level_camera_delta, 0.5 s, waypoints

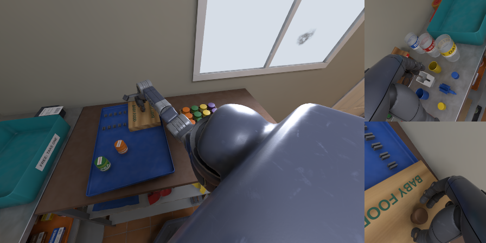R -268 585 666, 0 100 0, -59 0 81, 44, tips 15 17 125, 23 76 126, 6 75 126, -10 41 66, -22 39 59. L -527 317 -152, 0 100 0, 90 0 -43, 96, tips 15 12 123, 21 -106 124, 4 -106 125, -13 -107 122, -28 -104 102. Base. Head -56 47. Camera 663, 0 73 68, 100 0 0

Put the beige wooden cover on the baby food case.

R500507500500500500496t500504500i500497500m500498500r500500500l500500500 L500500500500500500500 B499500500
